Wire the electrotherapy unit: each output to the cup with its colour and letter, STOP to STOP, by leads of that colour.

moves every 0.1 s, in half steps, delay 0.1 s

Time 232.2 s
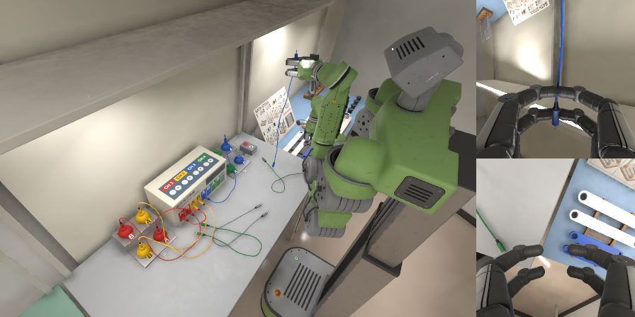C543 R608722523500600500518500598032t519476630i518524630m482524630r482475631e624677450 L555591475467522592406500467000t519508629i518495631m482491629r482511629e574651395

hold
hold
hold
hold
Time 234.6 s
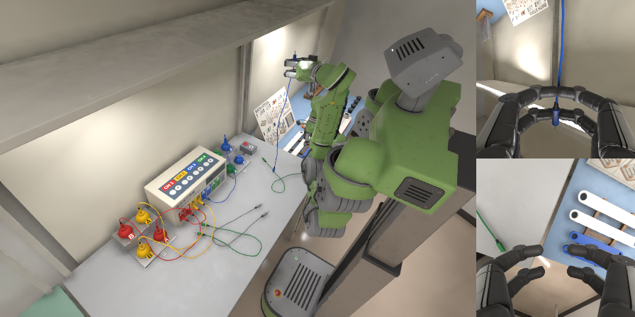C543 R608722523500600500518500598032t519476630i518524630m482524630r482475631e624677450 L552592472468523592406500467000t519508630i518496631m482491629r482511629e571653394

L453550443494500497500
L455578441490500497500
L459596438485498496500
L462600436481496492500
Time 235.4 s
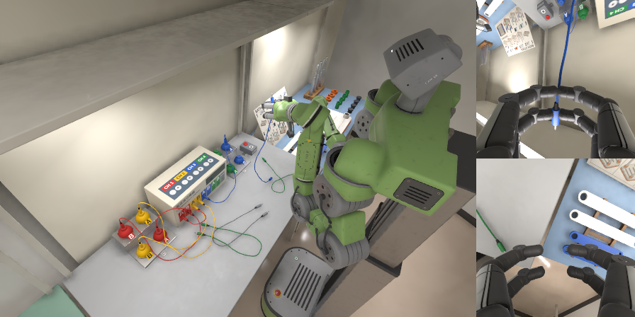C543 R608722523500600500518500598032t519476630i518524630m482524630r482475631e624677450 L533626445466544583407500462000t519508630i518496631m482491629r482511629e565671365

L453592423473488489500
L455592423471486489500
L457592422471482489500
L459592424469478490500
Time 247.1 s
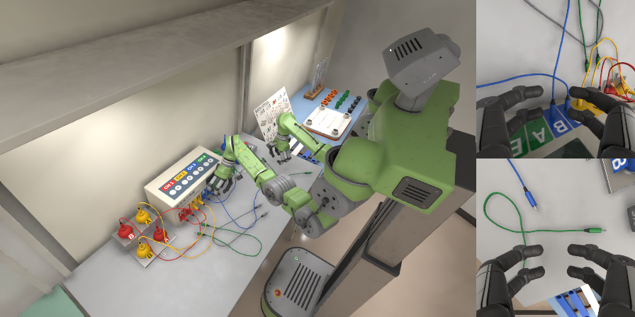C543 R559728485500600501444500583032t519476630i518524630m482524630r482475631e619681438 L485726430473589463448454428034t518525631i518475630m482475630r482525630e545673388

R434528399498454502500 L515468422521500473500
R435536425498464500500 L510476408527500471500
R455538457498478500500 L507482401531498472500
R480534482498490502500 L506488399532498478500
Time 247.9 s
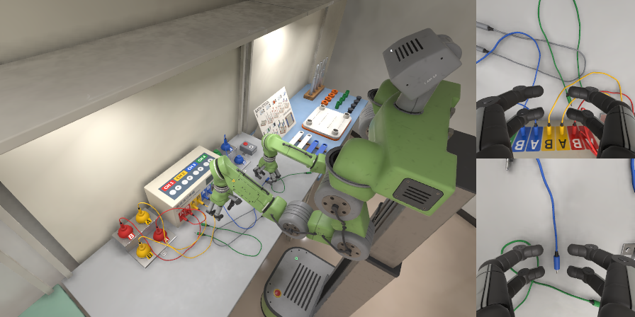C543 R544739464500600500420500560032t519476630i518524630m482524630r482475631e615685436 L490719397499600499442498419033t518525631i518475630m482475630r482525630e555675360

L500512486
L501508494
L502504496
hold
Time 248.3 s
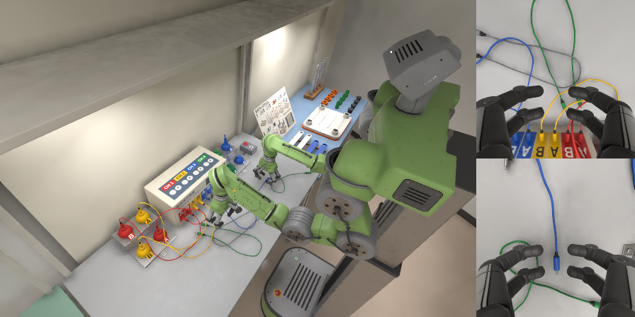C543 R543740465500600500420500560032t519476630i518524630m482524630r482475631e615685436 L490722392500600500442500418033t518525631i518475630m482475630r482525630e557678358

hold
hold
hold
hold
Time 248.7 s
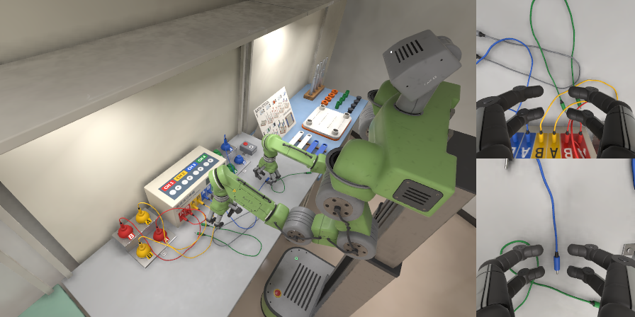C543 R544740464500600500420500560032t519476630i518524630m482524630r482475631e615685436 L490722392500600500442500418033t518525631i518475630m482475630r482525630e557678358

R502500500
R502500502 L504498502
hold
hold
hold
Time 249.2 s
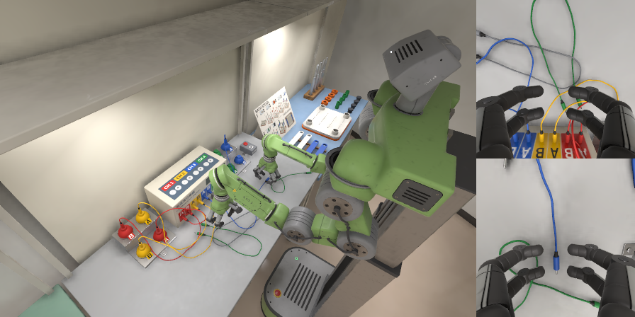C543 R544740465500600500420500560032t519476630i518524630m482524630r482475631e615685436 L490722392500600500442500418033t518525631i518475630m482475630r482525630e557677358

R502520500502498500500t500505500i500495500m500495500r500505500
R502538502
R502540502
R502528502500500500500t500502500i500495500m500495500r500505499
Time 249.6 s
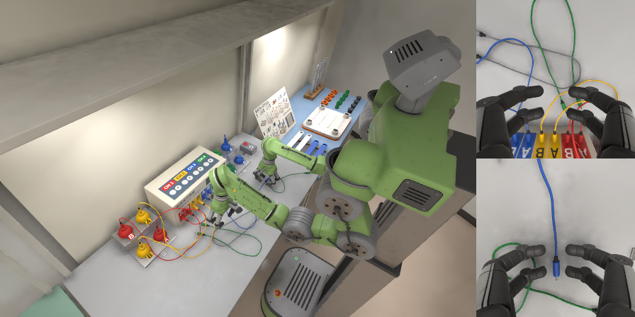C543 R544746465500600500419500559024t519480630i518520630m482520630r482480631e615688436 L490722392500600500442500418033t518525631i518475630m482475630r482525630e557677358

R502514500t500502501i500496501m500495501r500505500
R502504500i500496500m500495500r500505500
Rt500503500i500496500m500495500r500504500
Rt500503500i500495500m500495500r500505500
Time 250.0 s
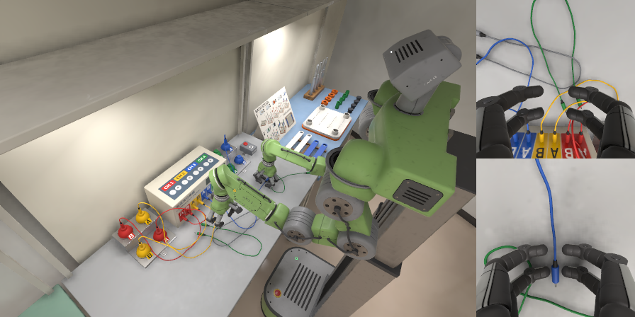C543 R544748465500600500419500559018t519482630i518516630m482516630r482484630e615688436 L490722392500600500442500418033t518525631i518475630m482475630r482525630e557677358

Rt500503500m500495500r500505500
Rt500503501i500496501m500496501
Rt500504500i500496500m500501500r500499500
Rt500504500i500495500m500501500r500499500
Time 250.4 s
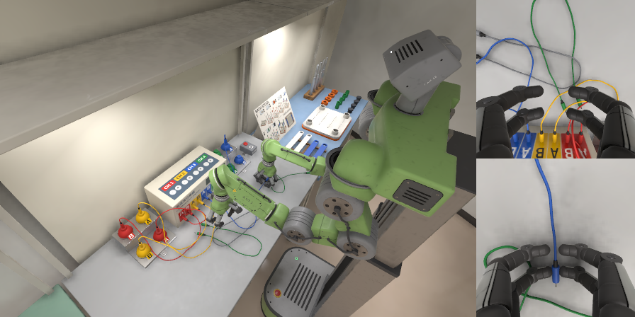C543 R543748465500600500419500559010t519486630i518512631m482512631r482487631e615688436 L490722392500600500442500418033t518525631i518475630m482475630r482525630e557677358

Rt500504500i500495500
Rt500504500i500495500
Rt500504501i500496501
Ri500496500
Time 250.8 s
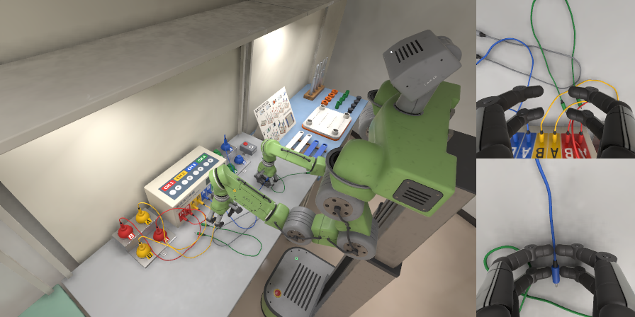C543 R543748465500600500419500559000t519491630i518507630m482513630r482487630e615688436 L490722392500600500442500418033t518525631i518475630m482475630r482525630e557677358

Rt500504500i500495500
Rt500504500
Rt500504497i500493496m500493497r500507497
Rt500512491i500481486m500482489r500518489
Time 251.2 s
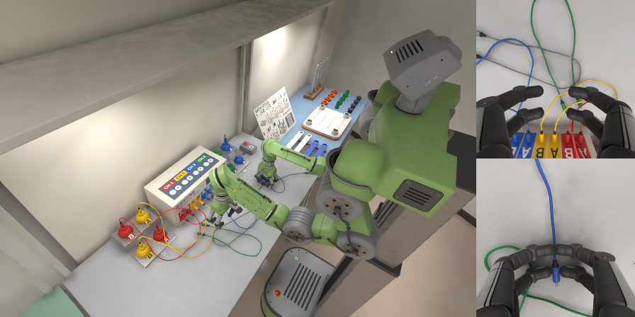C543 R543747465499600500419499559000t519492631i518506632m482513631r482486630e615688436 L490722392500600500442500418033t518525631i518475630m482475630r482525630e557677358

Rt500518485i500472476m500473480r500527480
Rt500520484i500471474m500473478r500527478
Rr500527479
R504490498r500527480
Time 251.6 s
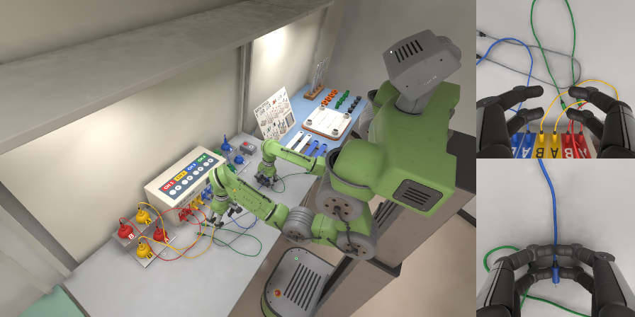C543 R543748465500600500419500559000t519493630i518506630m482510629r482489629e615688436 L490722392500600500442500418033t518525631i518475630m482475630r482525630e557677358

R502470500m500474480
R495448507491506507500
R488436516478514519500e497490512 Le500498500
R477434529469522532500 L502500500
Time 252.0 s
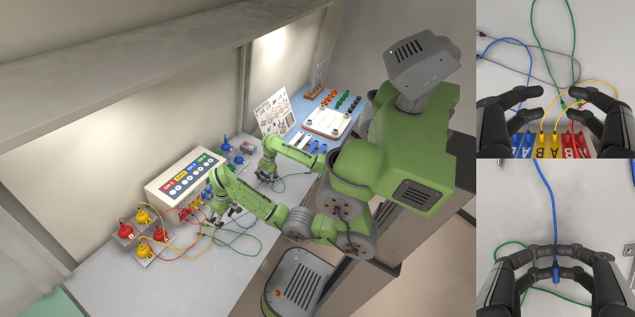C543 R542740466496600495421499561000t519493630i518506630m482510629r482489629e615686437 L490722392500600500442500418033t518525631i518475630m482475630r482525630e557677358

R465438544462528541500
R458442553459530549500
R457448559460532557500
R457456559465534564500
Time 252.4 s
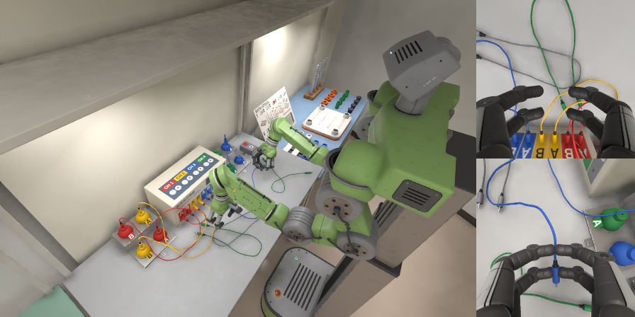C543 R533727475462588473436496577000t519493630i518506630m482510629r482489629e615684442 L490722392500600500442500418033t518525631i518475630m482475630r482525630e557677358

R457460561470536568500
R455464562474536567500m500473479
R453466564476536569500
R453468564478536567500
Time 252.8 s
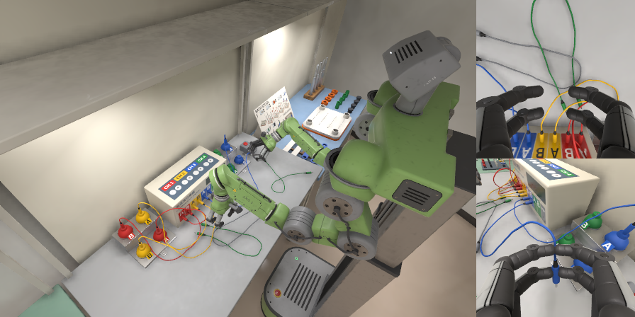C543 R521716491415545473466490593000t519493630i518506630m482510629r482489629e619691445 L490722392500600500442500418033t518525631i518475630m482475630r482525630e557677358

R453472564479534559500
R454482554481526546500
R456492539486520534500
R464510520489514525500
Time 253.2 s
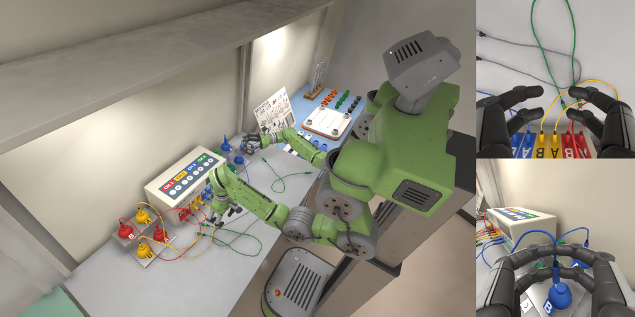C543 R510710503401510488487496599000t519493630i518506631m482510629r482489629e616695448 L490722392500600500442500418033t518525631i518475630m482475630r482525630e557677358

R474530505490510519500
R486540498491506511500
R493538495
R500528496
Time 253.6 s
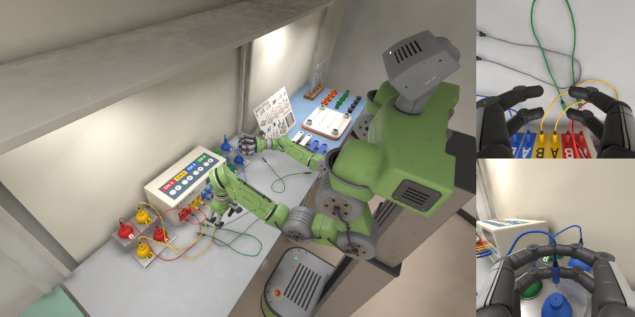C543 R506716505400500492492501600000t519493630i518506631m482510629r482489629e614697450 L490722392500600500442500418033t518525631i518475630m482475630r482525630e557677358

R502518496
hold
R500502498
hold
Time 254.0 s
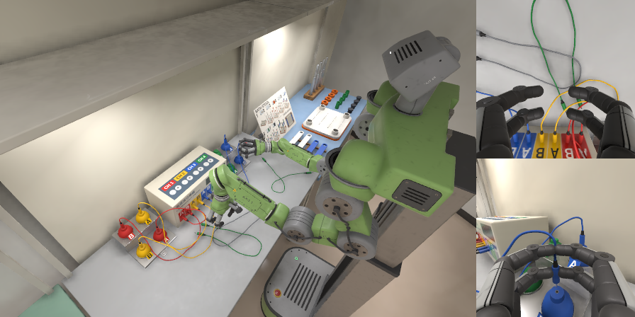C543 R506720504400500492492501600000t519493630i518506631m482510629r482489629e614698450 L490722392500600500442500418033t518525631i518475630m482475630r482525630e557677358

hold
hold
hold
hold
R502496498
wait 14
R502510500
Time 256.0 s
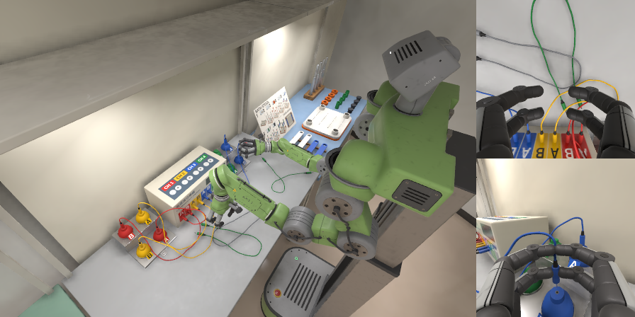C543 R506720504400501492492501600000t519493630i518506631m482510629r482489629e614698450 L490722392500600500442500418033t518525631i518475630m482475630r482525630e557677358

R502520500500502502500
R502522500
R502522500500500500500
R502526500
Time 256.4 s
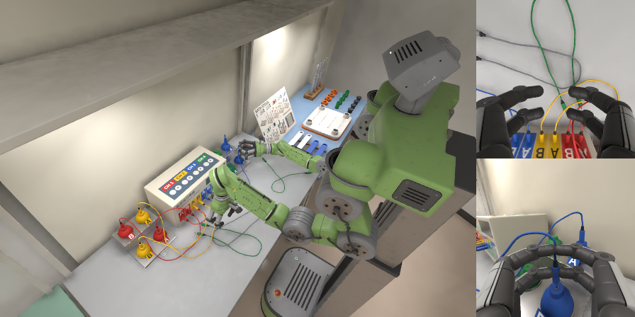C543 R506723504400500493493501600000t519493630i518506631m482510629r482489629e613698451 L490722392500600500442500418033t518525631i518475630m482475630r482525630e557677358

R502536498
R502536498
R502536498
R502534498
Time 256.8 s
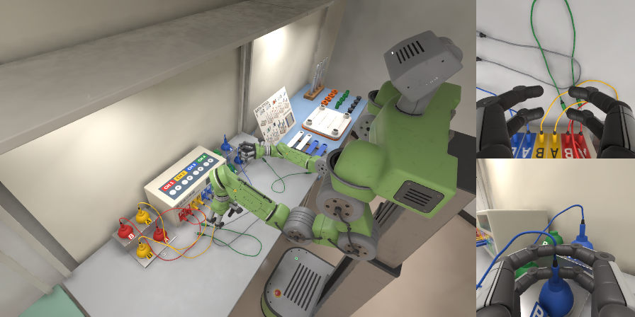C543 R506726504400499492492500600000t519493630i518506631m482510629r482489629e612698453 L490722392500600500442500418033t518525631i518475630m482475630r482525630e557677358

hold
hold
R502514498
R502498498
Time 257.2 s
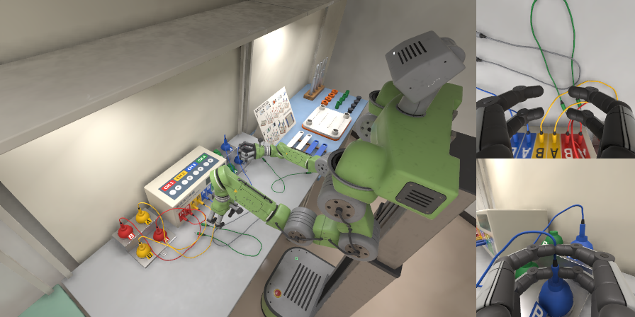C543 R506726504400499493493500600000t519493630i518506631m482510629r482489629e612698453 L491722392499600500442500418033t518525631i518475630m482475630r482525630e557677358

R502494498
hold
hold
hold
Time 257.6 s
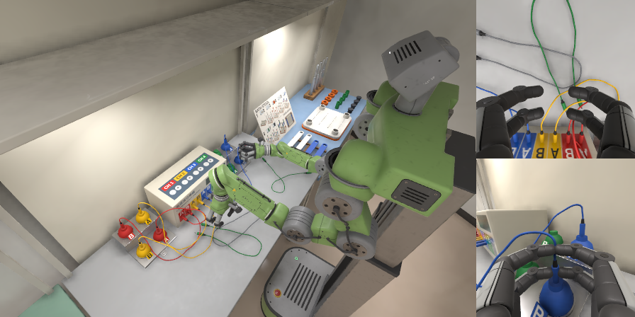C543 R506726504400501492492501600000t519493630i518506631m482510629r482489629e613699452 L490722393500600500442500418033t518525631i518475630m482475630r482525630e557677358

R502498498t499518486i500471475m500474480
R502502500t499510496i500481490m500483493r500518493
Rt500484513i500511511m500510512r500491512
R502500498t500466516i500533514m500534517r500470517
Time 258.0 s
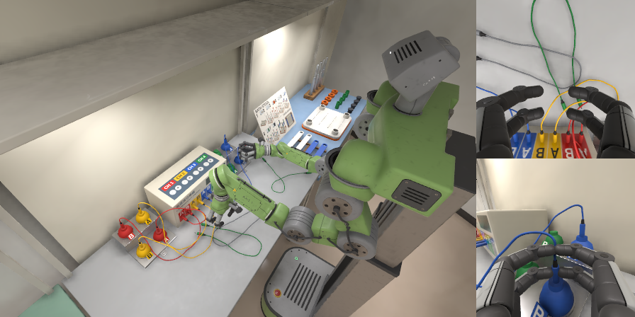C543 R507726504400500492492501600000t519493631i518506632m482510630r482489630e613699452 L490722392500600500442500418033t518525631i518475630m482475630r482525630e557677358

R500500498t500459513i500544513m500538515r500467514
Rt500471505i500535507m500532507r500468507
R506500499t500489501i500517502m500513501r500485502
R516500500m500503500r500495501
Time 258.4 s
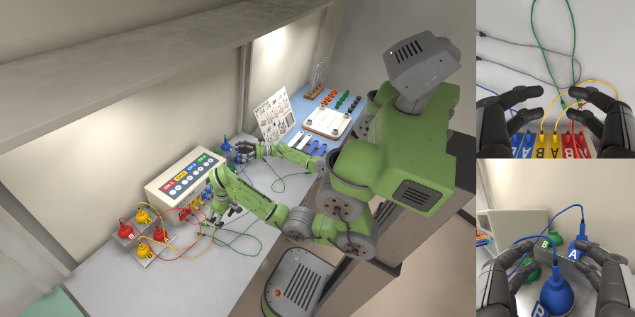C543 R506726504400500492492501600071t519455647i518542647m482543647r482459646e613699452 L490722392500600500442500418033t518525631i518475630m482475630r482525630e557677358

R524502499
R530504499r500501500
R534502500
R537498504
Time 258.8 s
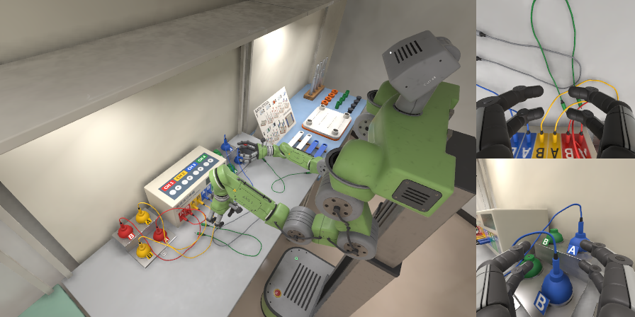C543 R512727505400500493493501600077t519454647i518547647m482547647r482454647e616699450 L490722392500600500442500418033t518525631i518475630m482475630r482525630e557677358

R541492503500500496500
R544488501501500492500
R549484502501500488500
R553478502502500484500
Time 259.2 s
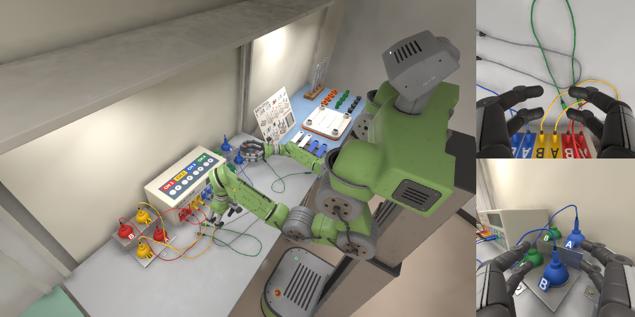C543 R521726505400504493493501600077t519454647i518547647m482547647r482454647e620699445 L490722392500600500442500418033t518525631i518475630m482475630r482525630e557677358

R555474502501500478500
R555472502503500473500
R555472504503500470500
R555472504502500468500
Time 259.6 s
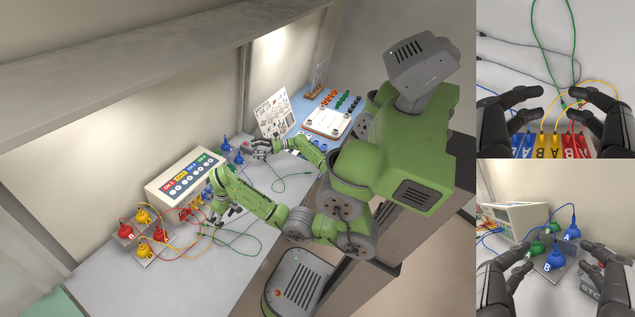C543 R531722506402519493493500600077t519454647i518547647m482547647r482454647e624697441 L490722392500600500442500418033t518525631i518475630m482475630r482525630e557677358

R553474502502498468500
R549476502502498468500
R545478503503500470500
R540482501501500474500
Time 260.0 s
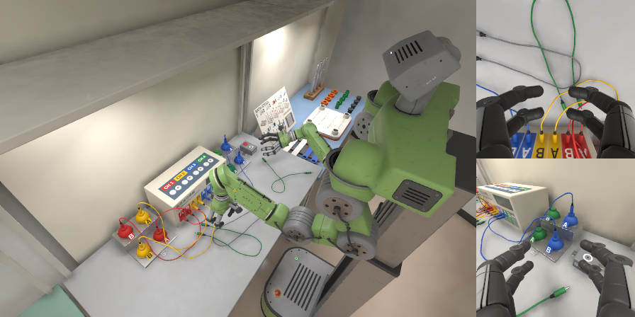C543 R543717507409542494493500600077t519454647i518547647m482547647r482454647e626693439 L490722392500600500442500418033t518525631i518475630m482475630r482525630e557677358

R530488503502498480500
R522492501500498486500
hold
R504498498500500498500
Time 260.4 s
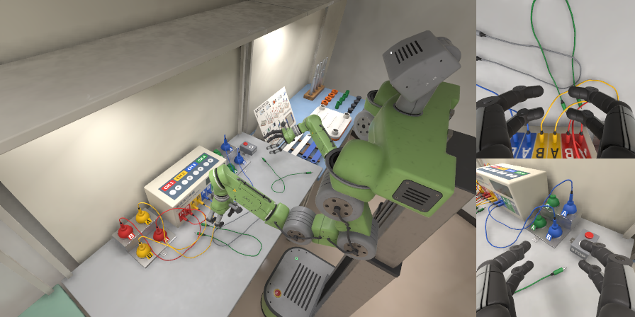C543 R550715508417556494493500600077t519454647i518547647m482547647r482454647e626690439 L490722392500600500442500418033t518525631i518475630m482475630r482525630e557677358

hold
hold
hold
B498507500
B496520500
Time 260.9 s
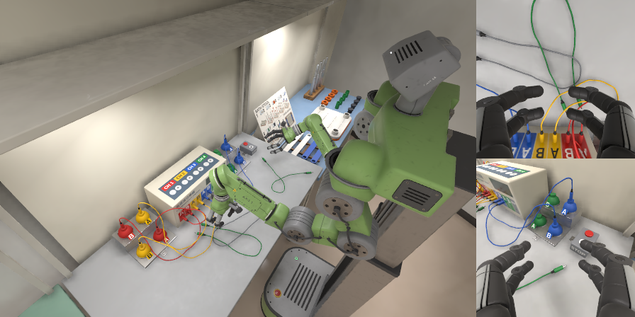C543 R550715508418556494493501600077t519454647i518547647m482547647r482454647e626690439 L490722392500600500442500418033t518525631i518475630m482475630r482525630e557677358

R499496494 B493534500
B491546500
B489554501
B488558501
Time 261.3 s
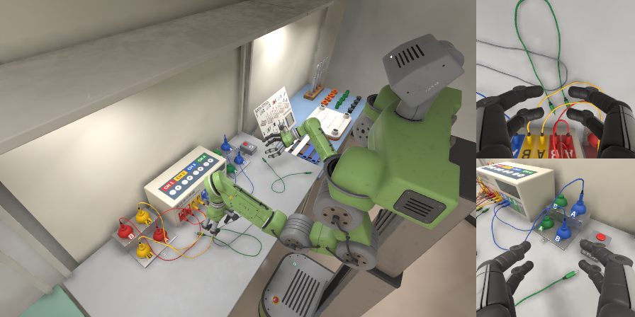C543 R544715493418556494493501600077t519454647i518547647m482547647r482454647e618690421 L484722378500600500442500418033t518525631i518475630m482475630r482525630e549677340

B488557500
R505502505500500500500 B489553500
B490545500
B493534500
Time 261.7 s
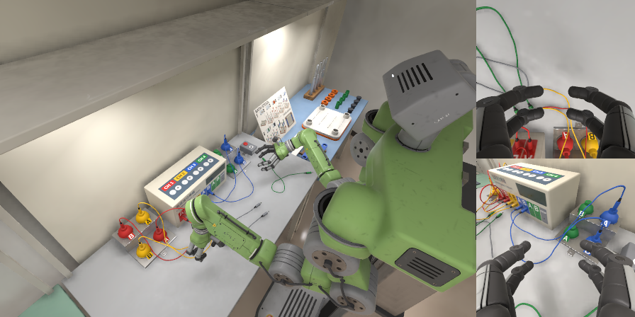C543 R533714470418557494493500600077t519454647i518547647m482547647r482454647e609690400 L473722354500600500442500418033t518525631i518475630m482475630r482525630e539677318

B496521500
B498509501
hold
hold
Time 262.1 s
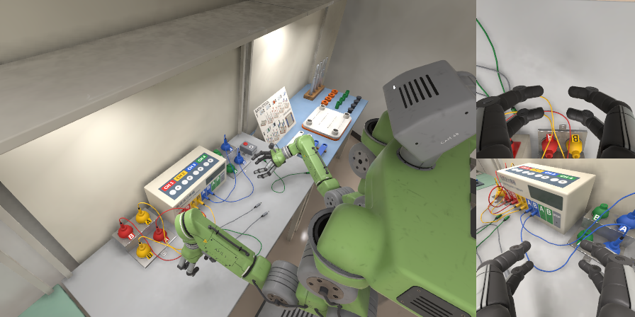C543 R530714462418557494493500600077t519454647i518547647m482547647r482454647e606690395 L470722347500600500443500418033t518525631i518475630m482475630r482525630e537677313

hold
hold
hold
hold
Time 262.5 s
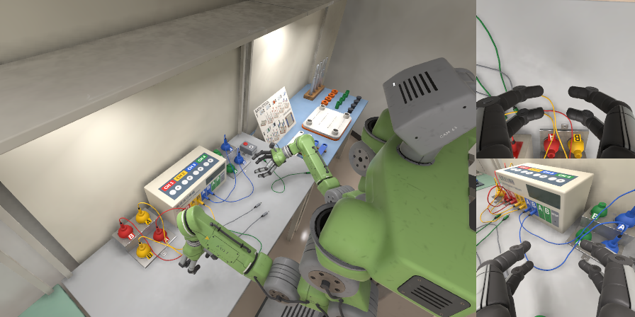C543 R530715463418557494493501600077t519454647i518547647m482547647r482454647e606690395 L471722348500600500442500418033t518525631i518475630m482475630r482525630e537677313

hold
hold
R502502504
R497514512t500506495i500494495m500494495r500506495
